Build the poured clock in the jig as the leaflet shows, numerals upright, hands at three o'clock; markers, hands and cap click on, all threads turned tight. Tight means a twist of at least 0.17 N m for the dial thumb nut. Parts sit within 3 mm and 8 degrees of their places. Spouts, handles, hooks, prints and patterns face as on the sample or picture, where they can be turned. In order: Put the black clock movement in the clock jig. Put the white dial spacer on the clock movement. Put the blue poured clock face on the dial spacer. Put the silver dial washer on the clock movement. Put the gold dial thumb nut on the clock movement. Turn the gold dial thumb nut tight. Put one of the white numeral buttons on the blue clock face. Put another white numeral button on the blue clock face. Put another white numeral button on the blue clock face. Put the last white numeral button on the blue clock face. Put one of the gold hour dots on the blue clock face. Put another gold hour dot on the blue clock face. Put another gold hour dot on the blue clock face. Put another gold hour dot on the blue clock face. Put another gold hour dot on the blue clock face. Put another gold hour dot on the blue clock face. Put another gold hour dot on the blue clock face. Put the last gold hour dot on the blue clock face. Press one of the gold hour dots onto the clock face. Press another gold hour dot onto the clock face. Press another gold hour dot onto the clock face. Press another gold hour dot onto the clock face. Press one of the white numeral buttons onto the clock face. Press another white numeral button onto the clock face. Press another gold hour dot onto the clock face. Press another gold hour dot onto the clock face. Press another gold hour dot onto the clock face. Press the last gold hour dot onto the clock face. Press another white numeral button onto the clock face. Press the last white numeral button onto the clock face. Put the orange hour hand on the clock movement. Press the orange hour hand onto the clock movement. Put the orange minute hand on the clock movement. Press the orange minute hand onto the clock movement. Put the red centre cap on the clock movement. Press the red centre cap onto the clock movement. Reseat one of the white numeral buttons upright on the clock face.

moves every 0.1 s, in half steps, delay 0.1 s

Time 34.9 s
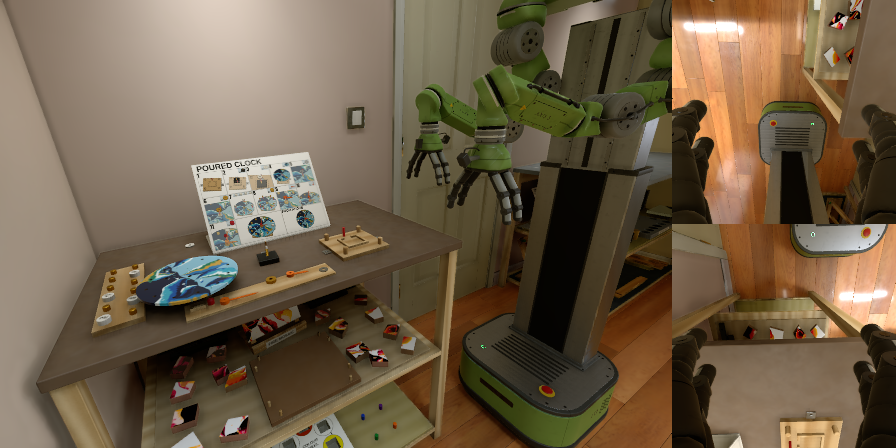C520 R577558511500600500548500412126t518426647i518574647m482574647r482426647e647522529 L582558417500600500452500588126t518574647i518426647m482426647r482574647e656512434

R502498500 L502498500
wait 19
L502500500498500500500
L502504500494500501500
L500506500490500501500
L498508500488500502500
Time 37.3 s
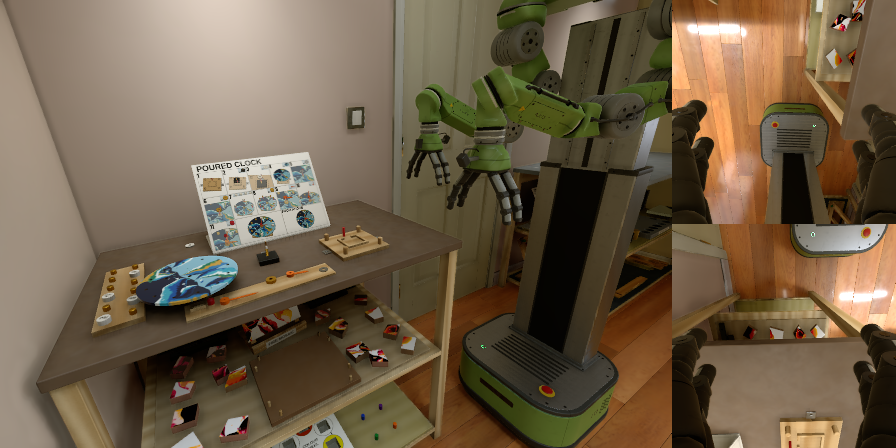C520 R577558511500600500548500412126t518426647i518574647m482574647r482426647e647522529 L582559417500600497452503588126t518574647i518426647m482426647r482574647e656512434

L496508501484500502500e504502512
L494510501481502505500e506500515
L490510501477502508500e509502517
L486508504475502508500e509504521
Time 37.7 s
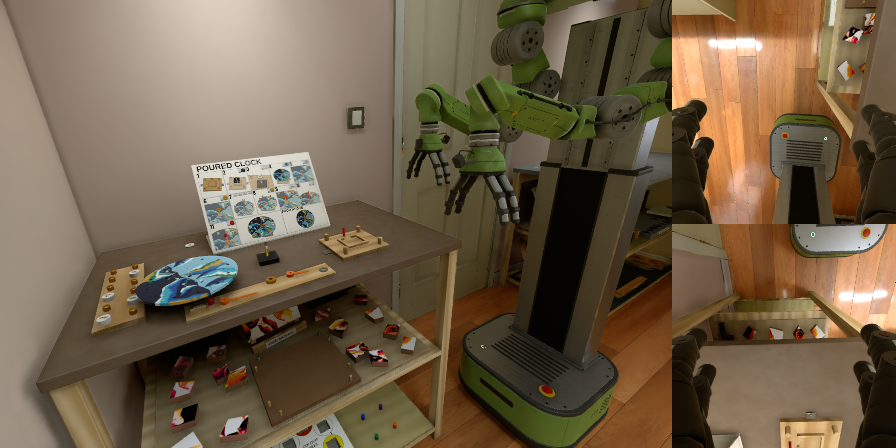C520 R577558511500600500548500412126t518426647i518574647m482574647r482426647e647522529 L580561417498599484453513587126t518574647i518426647m482426647r482574647e657513437

Re498502500 L483506507471504510500e509504523
Re498504500 L479504509470506515500e514506524
L474500516468508519500
L469494523467510523500
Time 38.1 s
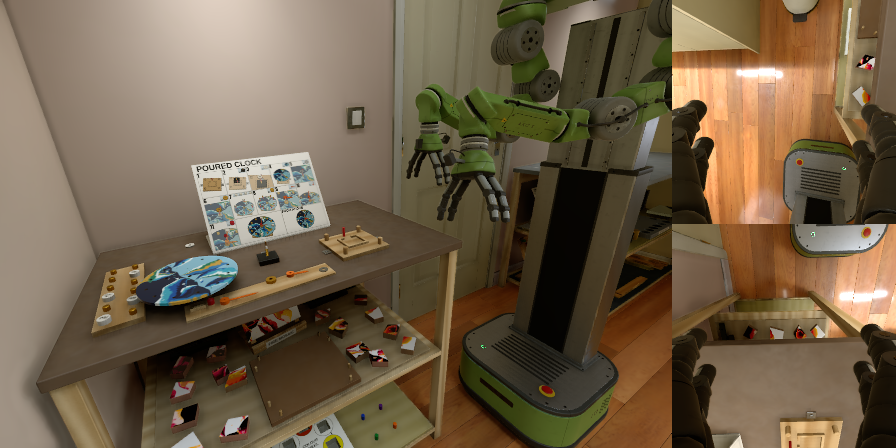C520 R577558511500600500548500412126t518426647i518574647m482574647r482426647e647522529 L575562418488592464454527584126t518574647i518426647m482426647r482574647e659513441

L462488532468512529500
L458484545471516533500
L456480557471522537500
L454474570474526540500
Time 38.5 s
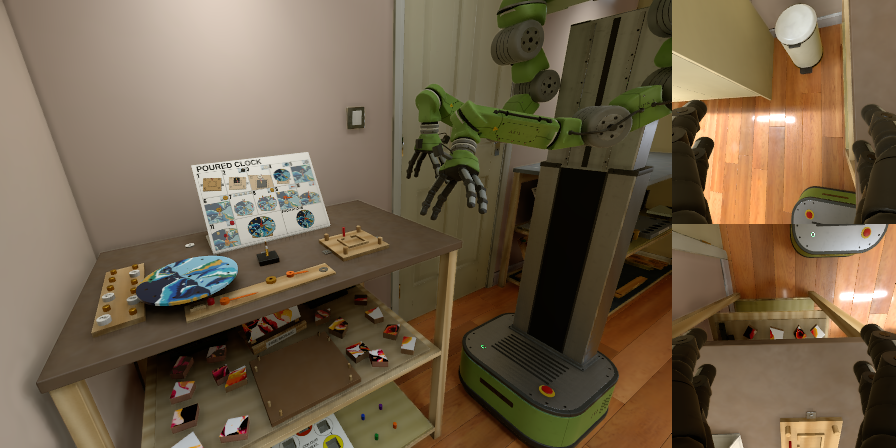C520 R577558511500600500548500412126t518426647i518574647m482574647r482426647e647522529 L565559425465577446455537581126t518574647i518426647m482426647r482574647e663518447

L455472578479528546500
L461472575485530549500
L469476561491528548500
L478484540497526547500
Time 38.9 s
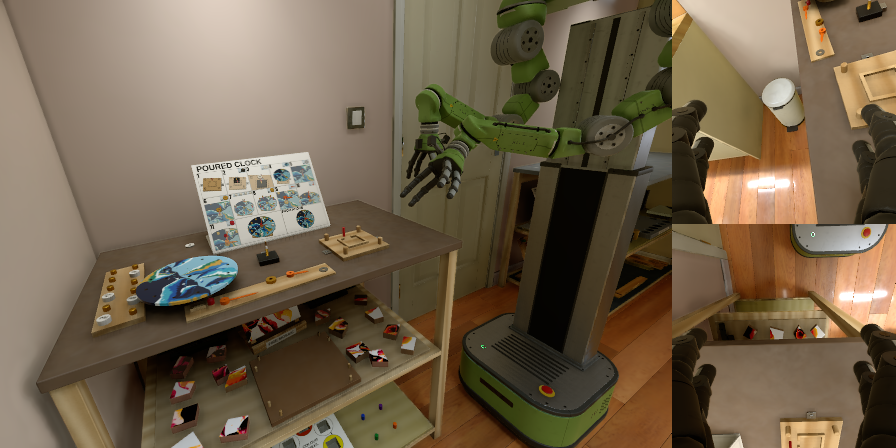C520 R577558511500600500548500412126t518426647i518574647m482574647r482426647e647522529 L555553441432551447460535585126t518574647i518426647m482426647r482574647e670524451

L487496520503524546500
L495506509508524541500
L505520507515528534500
L514532514520532527500
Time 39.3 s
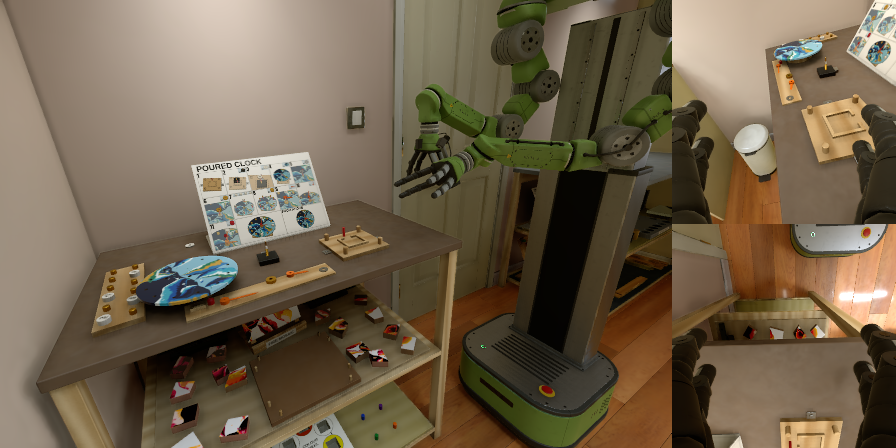C520 R577558511500600500548500412126t518426647i518574647m482574647r482426647e647522529 L551552447412528462467520592126t518574647i518426647m482426647r482574647e679531448

L522542525523536519500
L525544531524540511500
L519536530525540502500
L509518523522540501500
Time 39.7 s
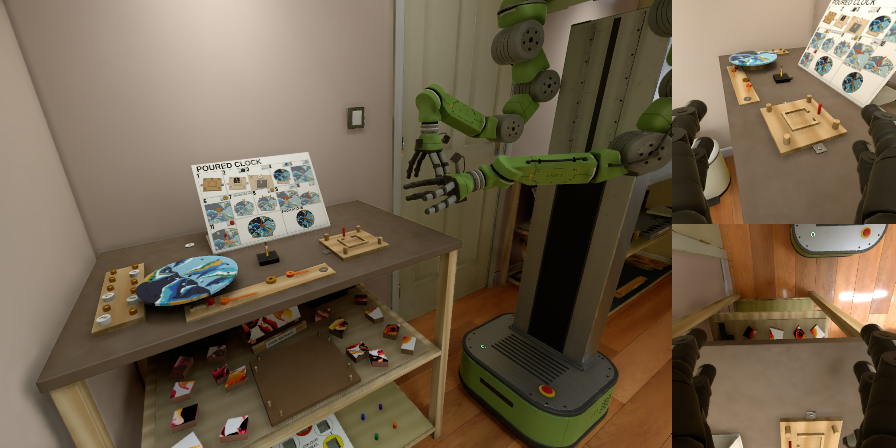C520 R577558511500600500548500412126t518426647i518574647m482574647r482426647e647522529 L555561454403522493492500600126t518574647i518426647m482426647r482574647e690534444

L498494516519538503500
L493474507513538508500
L497460507512544510500
L507450505510550511500
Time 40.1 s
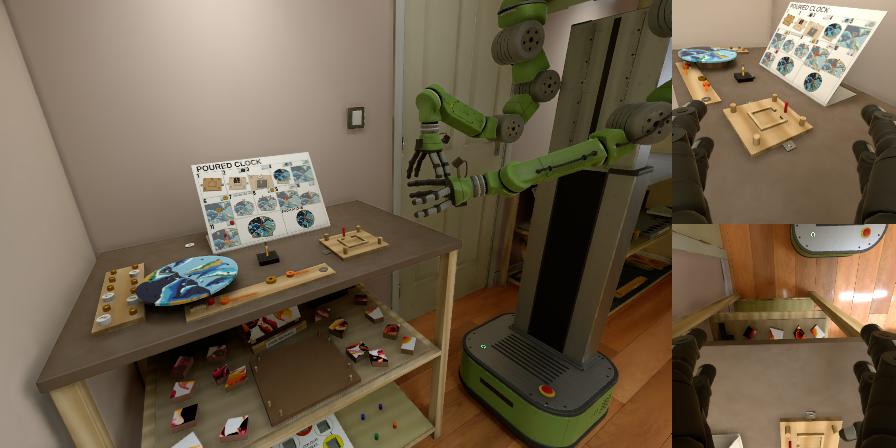C520 R577558511500600500548500412126t518426647i518574647m482574647r482426647e647522529 L553561457403519515513491599126t518574647i518426647m482426647r482574647e684517443

L514452502503548510500
L517458493500542512500
L524462486496540513500
L534468481492540511500
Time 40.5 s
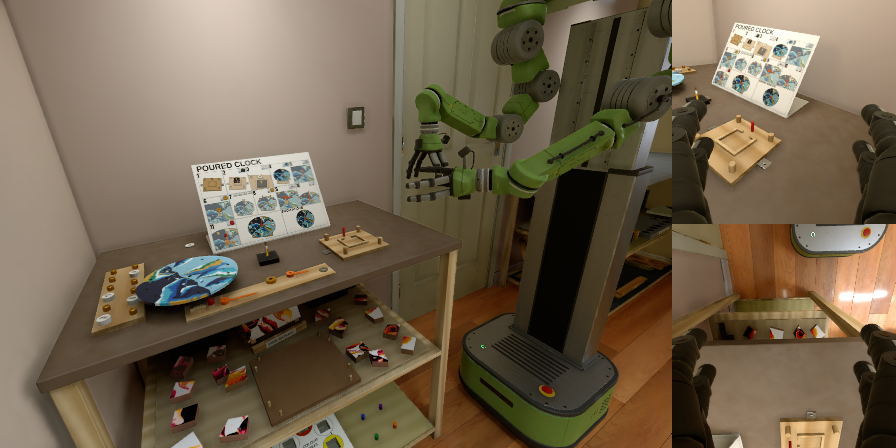C520 R577558511500600500548500412126t518426647i518574647m482574647r482426647e647522529 L556550458414509550549490587126t518574647i518426647m482426647r482574647e676504439

L538476484492540503500
L540494494494540487500
L535516507495536464500
L528532512492528447500
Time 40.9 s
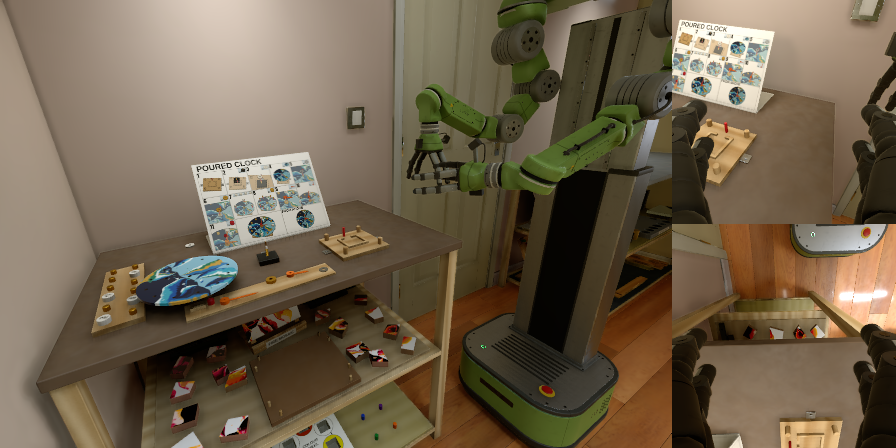C520 R577558511500600500548500412126t518426647i518574647m482574647r482426647e647522529 L564547456429512570569493572126t518574647i518426647m482426647r482574647e673503434

L522536509491516439500
L518536501489506437500
L517534491487498437500
L517532481483490440500
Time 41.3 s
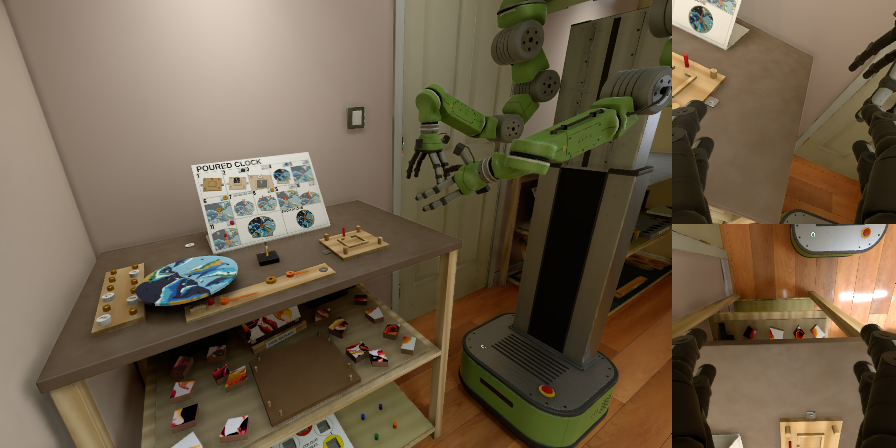C520 R577558511500600500548500412126t518426647i518574647m482574647r482426647e647522529 L570556457454546576567463564126t518574647i518426647m482426647r482574647e668500433

L518528473479486442500
L517522467478480447500
L516518461476476451500
L518514455475474453500
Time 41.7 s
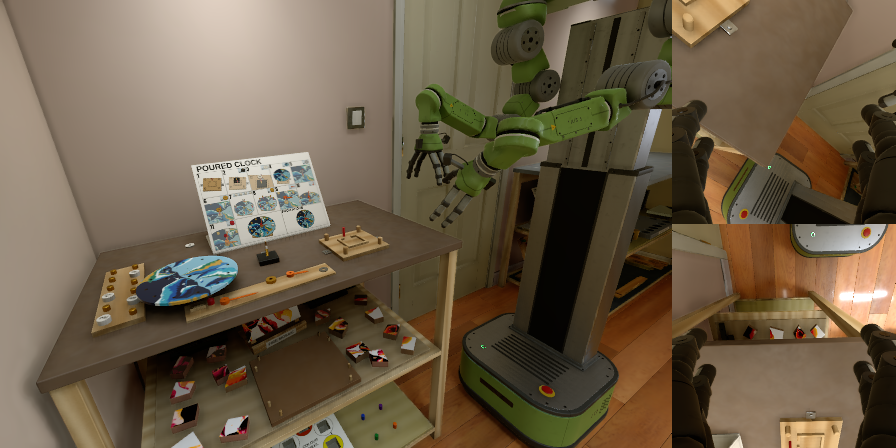C520 R577558511500600500548500412126t518426647i518574647m482574647r482426647e647522529 L574563451470572562540450577126t518574647i518426647m482426647r482574647e664497433

L515508453475470457500
L513502452474468463500
L513498452473468468500
L513494452474468472500
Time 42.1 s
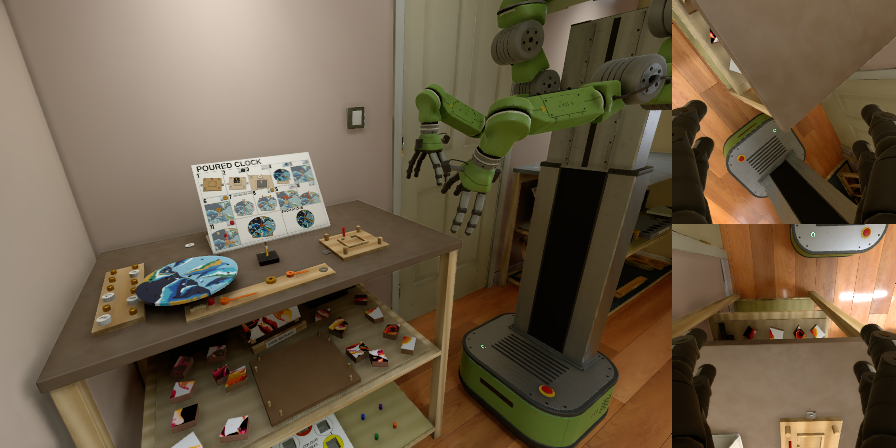C520 R577558511500600500548500412126t518426647i518574647m482574647r482426647e647522529 L577565439483589542506459591126t518574647i518426647m482426647r482574647e661494433

L513490454474468476500
L512488456477470479500
L510486458477472483500
L509484462480474485500
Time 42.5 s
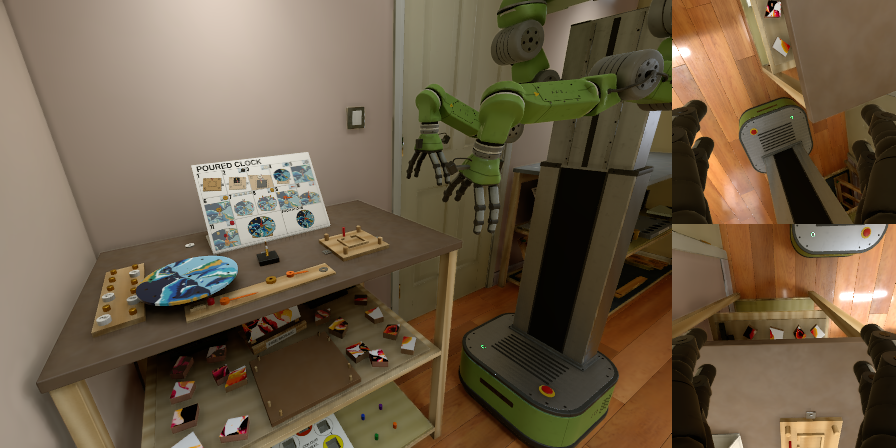C520 R577558511500600500548500412126t518426647i518574647m482574647r482426647e647522529 L580564429492597522478477595126t518574647i518426647m482426647r482574647e659492433

L509484466480476489500
L508484471482478490500
L508486474485482492500
L507486479487484496500
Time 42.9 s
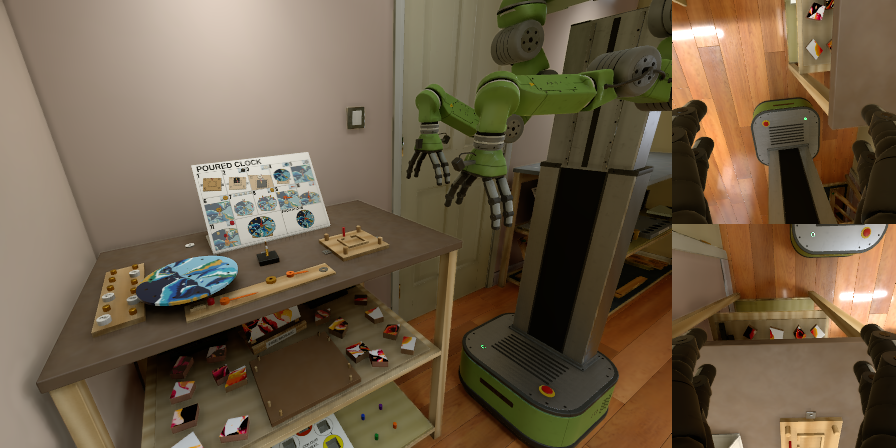C520 R577558511500600500548500412126t518426647i518574647m482574647r482426647e647522529 L581561421498600508460492591126t518574647i518426647m482426647r482574647e658490434

L506490483490488498500
L504492487493492497500
L503494493496494499500
hold
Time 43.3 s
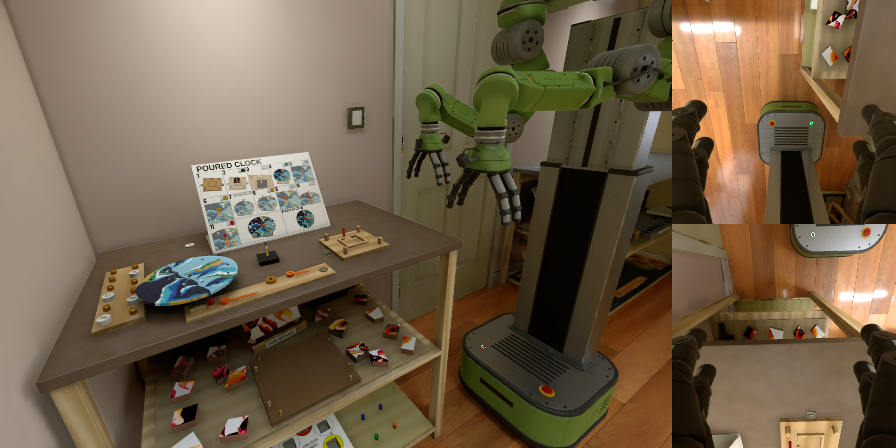C520 R577558511500600500548500412126t518426647i518574647m482574647r482426647e647522529 L582559417500600501453499588126t518574647i518426647m482426647r482574647e657489434

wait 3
L504498499
hold
L504498499
hold
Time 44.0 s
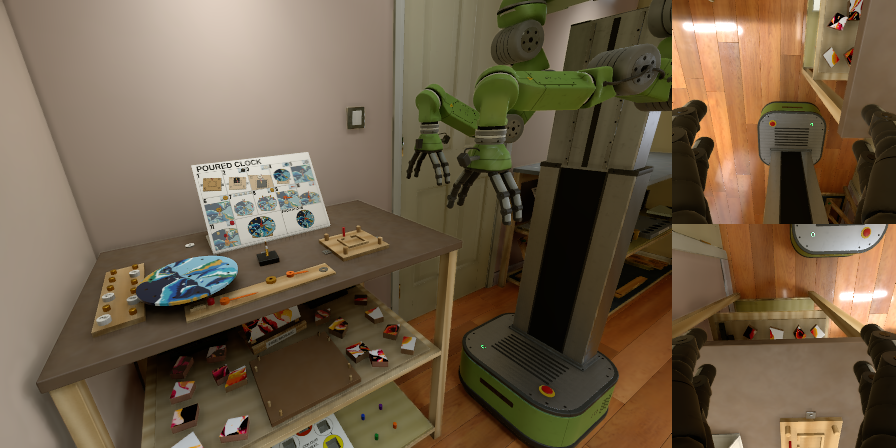C520 R577558511500600500548500412126t518426647i518574647m482574647r482426647e647522529 L582559417500600500452500588126t518574647i518426647m482426647r482574647e657489434

hold
R498500512495490509500t500503500i500497500m500497500r500503500
R492498526489478518500t500509500i500491500m500491500r500509500e527516506
R487496534483472525500t500512500i500488500m500488500r500512500
R483496537481468525500t500510500i500489500m500489500r500511500
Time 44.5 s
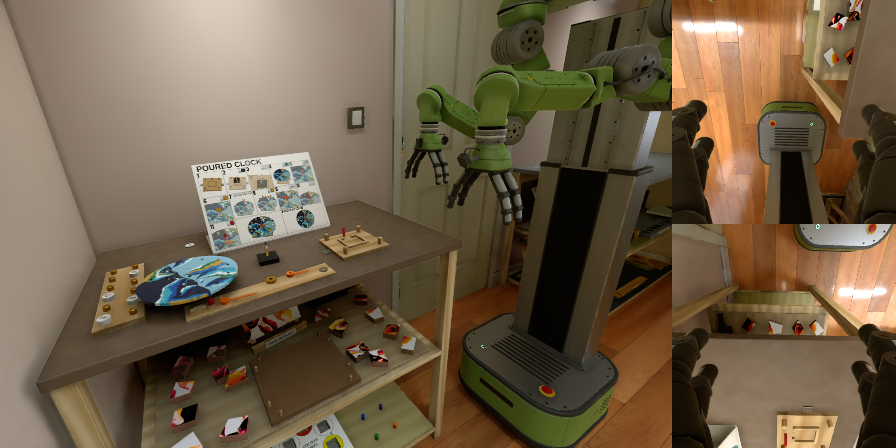C520 R575558514494600496555499416124t518430647i518570647m482570647r482430647e650524529 L582559417500600500452500588126t518574647i518426647m482426647r482574647e658489434

R484498539483466521500t500508500i500489500m500489500r500511500
R482496539486466516500t500506500i500489500m500489500r500511500
R481494537490466512500t500505500i500489500m500489500r500511500
R481494537493464507500t500506500i500489500m500489500r500511500
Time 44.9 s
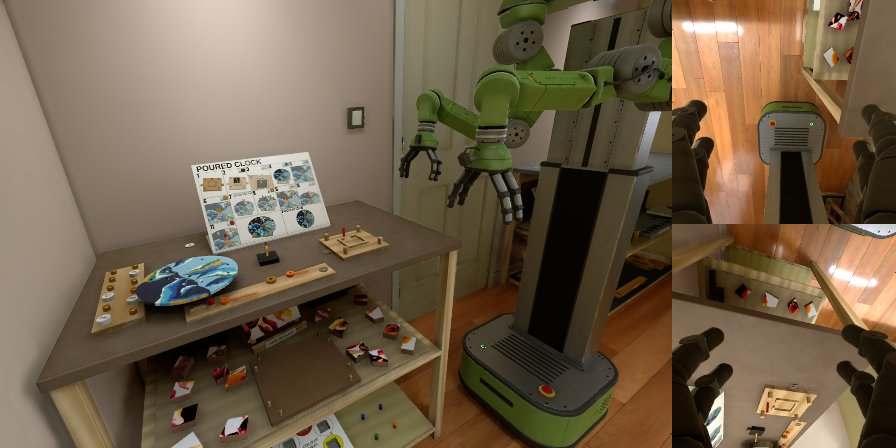C520 R571558521482596479574499433098t518442647i518556647m482556647r482444647e653527529 L582558417500600500452500588126t518574647i518426647m482426647r482574647e657489434

R483494537498464502500t500507499i500489496m500489496r500511496
R483490537504466499500t500508500i500489492m500489492r500511492
R483490537510466497500t500508499i500488486m500488486r500512486
R483490535514466496500t500509496i500488487m500488487r500511487
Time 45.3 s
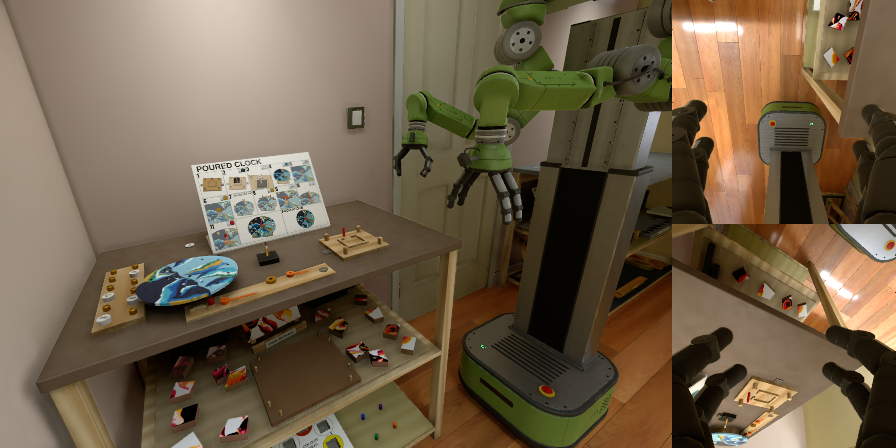C520 R567556529486595473589500455075t518450647i518541644m482541644r482459644e646524530 L582558417500600500452500588126t518574647i518426647m482426647r482574647e657489434

R483488535519466495500t500509493i500489491m500489491r500511491
R483490533525466494500t500509490i500490496m500490496r500510496
R484496529527468494500t500512488i500496499m500496499r500505499
R486502526526472496500t500511491i500495500m500495500r500505500
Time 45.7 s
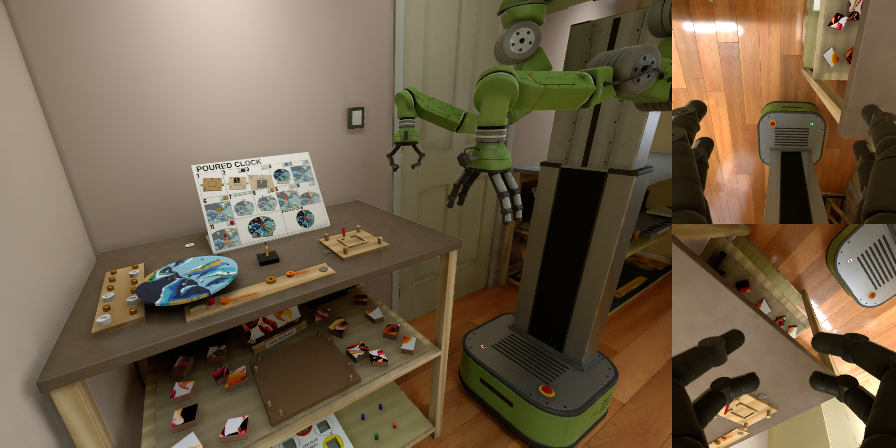C520 R563555537496599484598500479050t518462640i518528631m482528631r482472631e637516532 L582558417500600500452500588126t518574647i518426647m482426647r482574647e658489434

R491508520520480499500t500509495
R496514513514488500500t500506498r500502500
R501518506508492501500t500505499i500499500
R500520502t500499500i500495498m500495498r500505498
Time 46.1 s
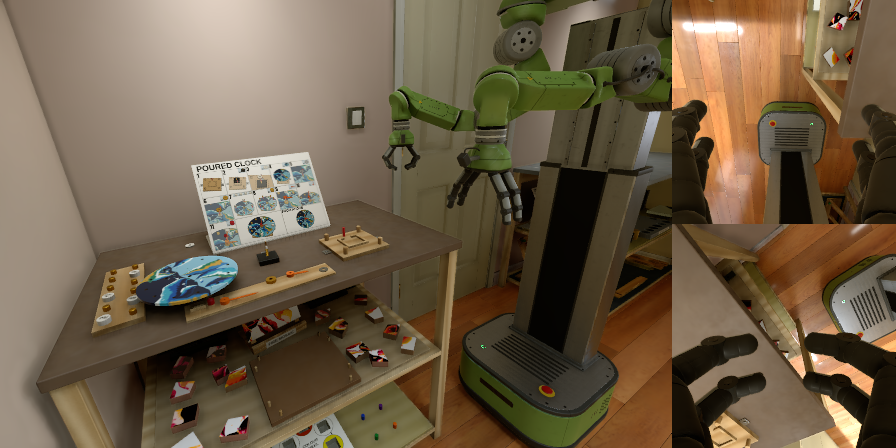C520 R560556542500600497600500494035t518473631i518523631m482523631r482476631e633514532 L582558417500600500452500588126t518574647i518426647m482426647r482574647e658489434

R500520502t500502500i500500499m500500499r500501500
R502518500i500501500m500501500
R504510499r500498501
hold
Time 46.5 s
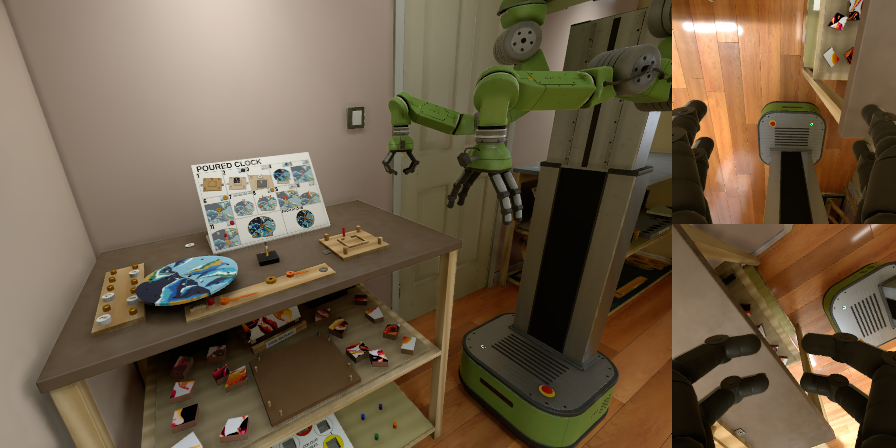C520 R560561543500600500600500497030t518476631i518522630m482522630r482479630e634517532 L582558417500600500452500588126t518574647i518426647m482426647r482574647e658489434

Rr500499500
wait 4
R504498499
hold
hold
hold
B500501498
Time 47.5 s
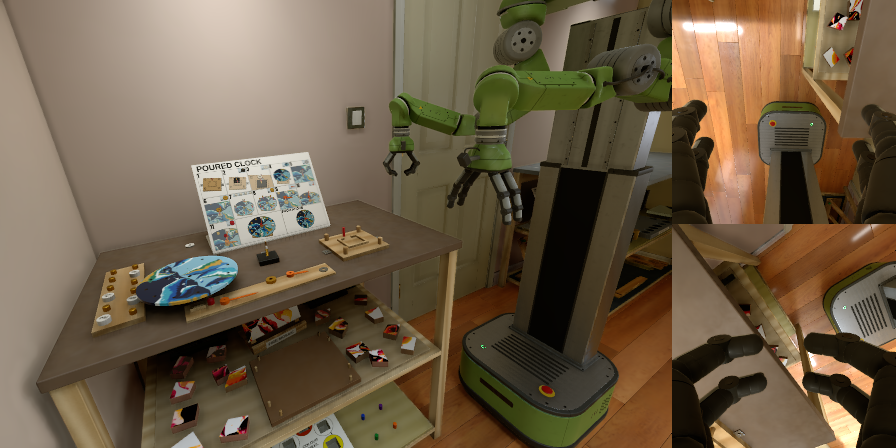C520 R560562543500600500600500497030t518477631i518523630m482523631r482477631e634517532 L582558417500600500452500588126t518574647i518426647m482426647r482574647e658489434

B502505493
B504510486
B505515479
B507520472
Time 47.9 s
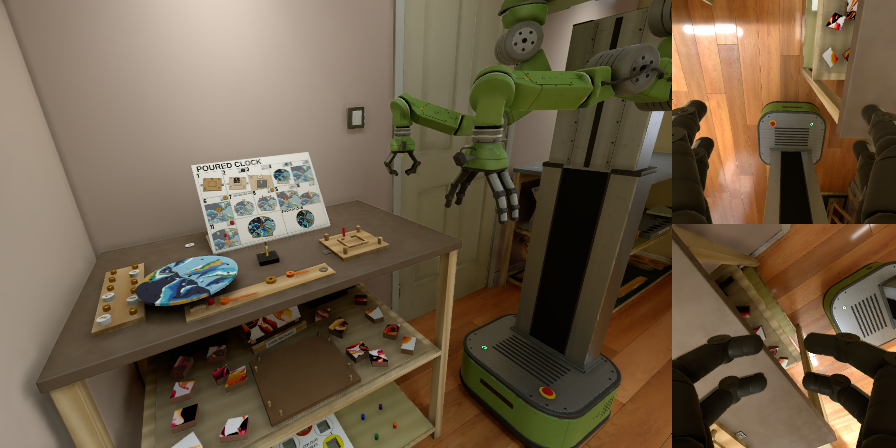C520 R562562544500600499600500494030t518477631i518523630m482523631r482477631e635517531 L580558418500600500455500589126t518574647i518426647m482426647r482574647e656489432

B509525464
R504496497 B512530457
B513534451
B515538446
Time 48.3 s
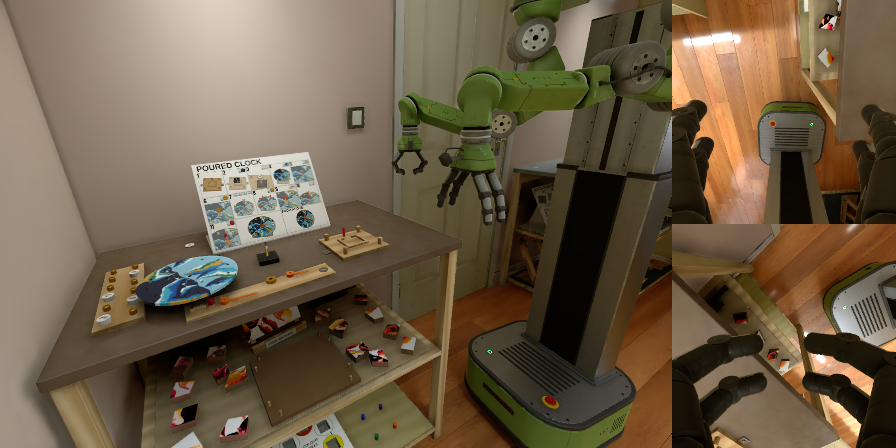C520 R570562546500600500598500482030t518477631i518523630m482523631r482477631e641517525 L574558418500600500465500594126t518574647i518426647m482426647r482574647e652489425

B516542440
B518545435
B520548430
B521551426
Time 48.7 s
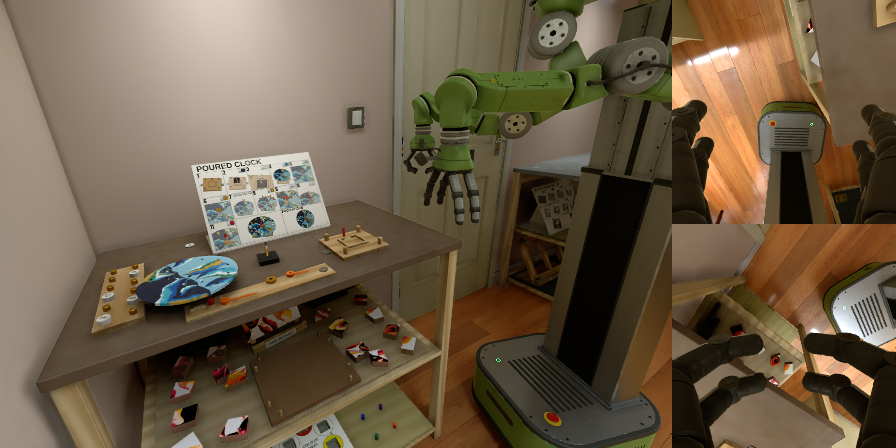C520 R583562547500600500593500464030t518477631i518523630m482523631r482477631e649517514 L563558422500600500483500599126t518574647i518426647m482426647r482574647e641489414

B522553423
B523554421
B524556419
B524557417
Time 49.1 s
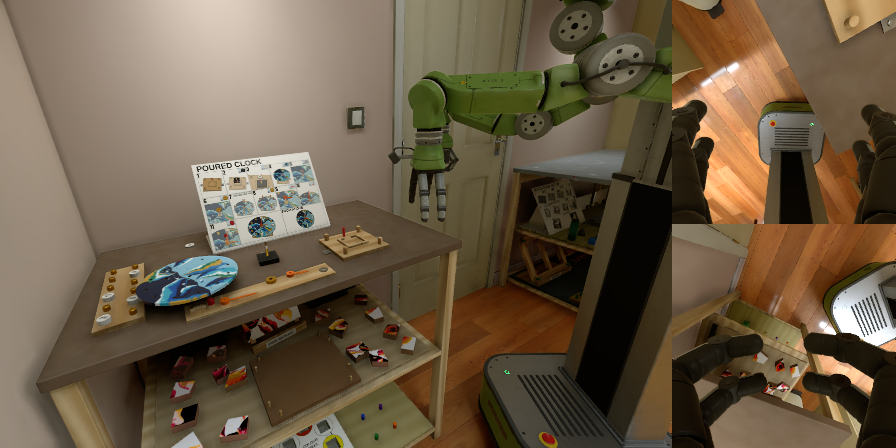C520 R598562546500600500584500446030t518477631i518523630m482523631r482477631e655517499 L552558427500600500504500600126t518574647i518426647m482426647r482574647e625489403

B524557416
B524557416
B524557417
B524556418
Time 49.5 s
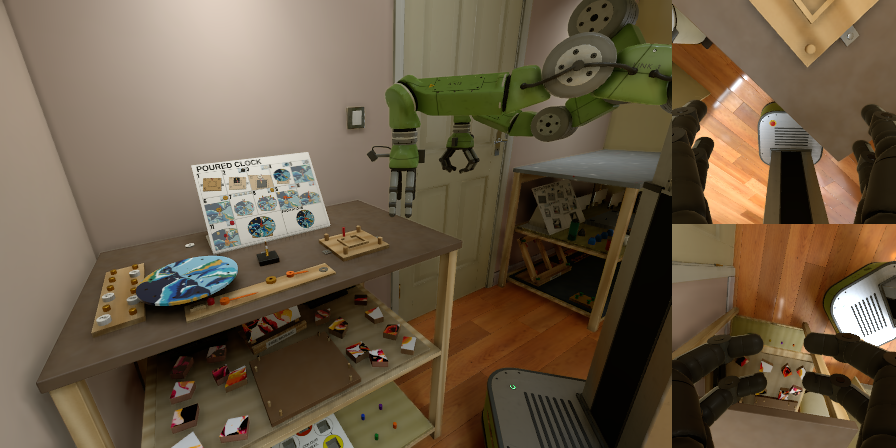C520 R617562540500600500565500424030t518477631i518523630m482523631r482477631e659517481 L540558439500600500532500595126t518574647i518426647m482426647r482574647e605489396

B523555420
B522553423
B521551427
B520548430
